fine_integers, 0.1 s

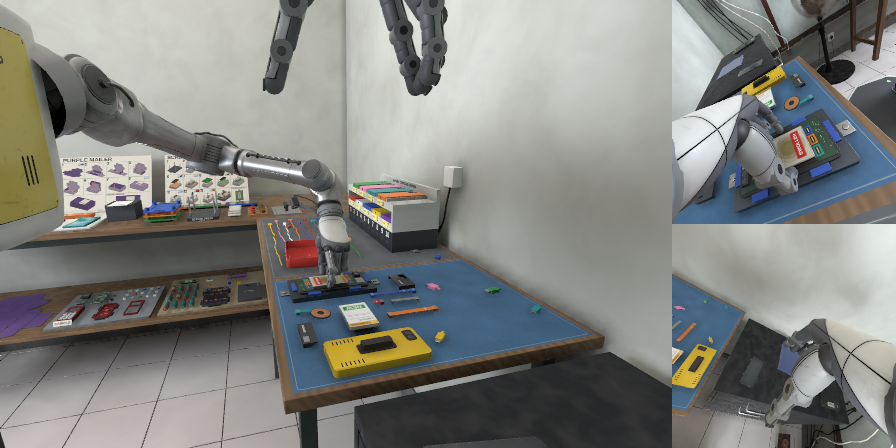R 514 -68 409, 0 0 -100, 100 0 0, 104, tips 9 -10 133, 25 112 135, 7 113 135, -11 113 131. L 493 386 29, -12 -3 -99, -27 96 0, 40, tips 13 -12 129, 16 -90 130, 7 -47 81, -11 -44 71. Base. Camera 491 -381 364, 4 97 -25, 100 -4 -2
51430,-6772,40877,22209,22212,-49,10370,876,-996,13308,2490,11223,13492,654,11267,13535,-1139,11307,13135,49323,38620,2862,4044,-29892,276,3973,1275,-1221,12911,1646,-8957,13009,671,-4670,8066,-1084,-4356,7108,0,0,0

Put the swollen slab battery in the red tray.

51451,-6759,40869,22208,22214,-27,10370,877,-993,13308,2491,11221,13493,655,11266,13535,-1140,11305,13136,49361,38578,2740,4042,-29895,280,3395,1425,-1671,12461,1646,-8507,12559,669,-4672,8076,-1086,-4355,7118,-14,19,0
